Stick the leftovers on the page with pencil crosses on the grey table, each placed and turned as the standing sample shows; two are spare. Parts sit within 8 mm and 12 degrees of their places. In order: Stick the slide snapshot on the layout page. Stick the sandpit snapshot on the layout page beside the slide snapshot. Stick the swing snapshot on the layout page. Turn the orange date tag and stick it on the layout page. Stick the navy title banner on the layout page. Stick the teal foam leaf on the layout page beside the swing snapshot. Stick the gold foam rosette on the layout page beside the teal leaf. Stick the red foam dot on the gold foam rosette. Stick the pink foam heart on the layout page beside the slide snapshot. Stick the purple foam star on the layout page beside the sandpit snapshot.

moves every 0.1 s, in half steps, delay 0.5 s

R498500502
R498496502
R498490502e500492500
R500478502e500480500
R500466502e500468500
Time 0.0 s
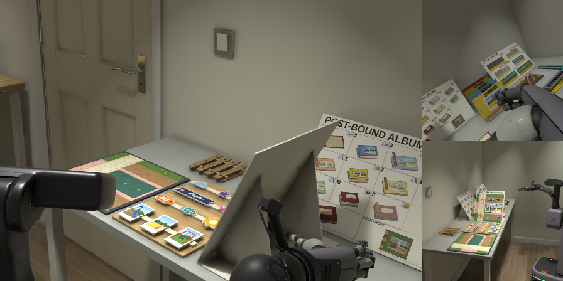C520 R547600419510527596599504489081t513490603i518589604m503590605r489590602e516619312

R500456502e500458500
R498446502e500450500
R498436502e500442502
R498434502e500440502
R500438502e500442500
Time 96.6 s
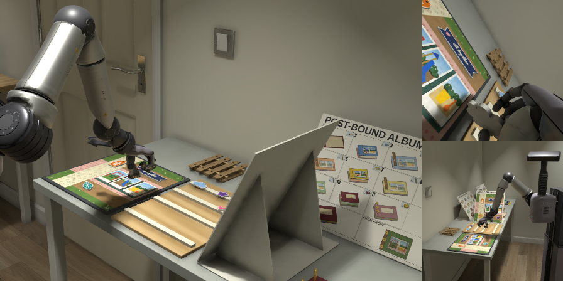C520 R453656596517598495565493576019t514518590i514561592m506536562r492534555e420546553

R420502558491482490500e505524517
R420502558491482490500e515528519
R420504556491482490500e521536522
R422504556491482490500e520542526
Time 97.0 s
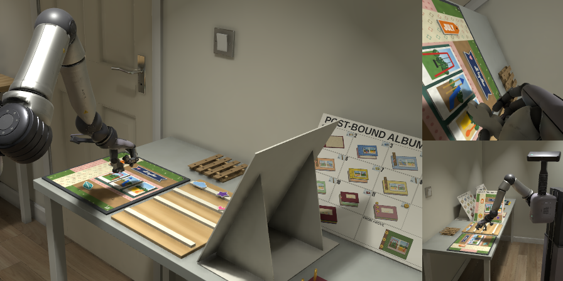C520 R440656606523597493556493582019t514518590i514561592m506536562r492534555e412549556

R424506554493484493500e508544526
R429506551493484493500e502546527
R436508546495486493500e498546524
R445508540495488493500t500500499e503546521
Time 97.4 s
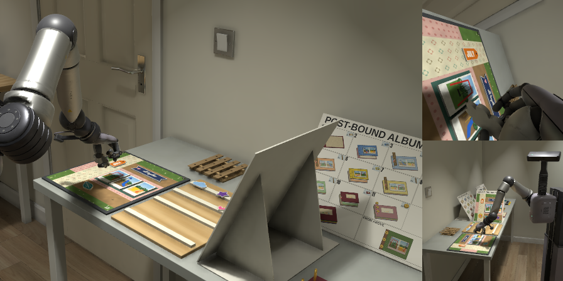C520 R426657616530595490547494588019t514517591i514561592m506536562r492534555e413554559

R456508533497492495500e505544519
R466508525
R477508516
R485506508t501500500
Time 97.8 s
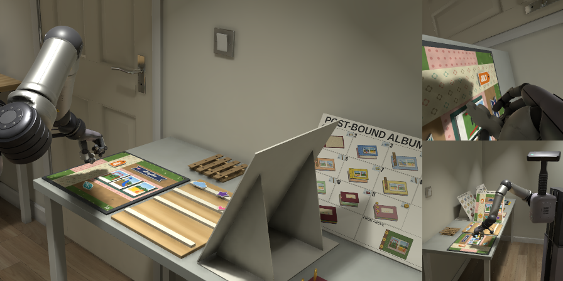C520 R415658625535593489538497592019t514517591i514561592m506536562r492534555e414561563

hold
hold
hold
Rt500500501
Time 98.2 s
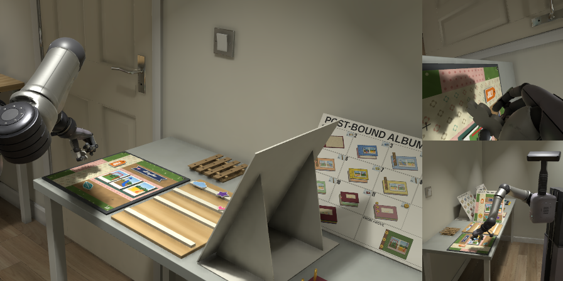C520 R408660630537592488535498594019t514518590i514561592m506536562r492534555e414568566

hold
R500500498
hold
R502500498t499500500
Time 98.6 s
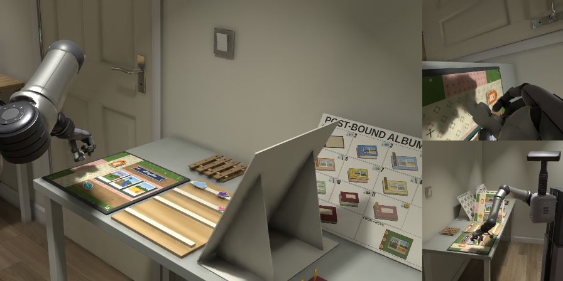C520 R407660630537592489535497594019t515518590i514561592m506536562r492534555e413568567

hold
hold
hold
R498506498502502502500
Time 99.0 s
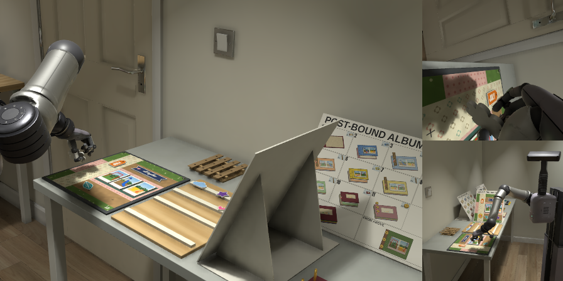C520 R408660630537592489535497594019t514518591i514561592m506536562r492534555e413568567

R498516498501504504500
R500526498503508507500
R500532498503510507500t500500499
R500532498503510507500
R498530498
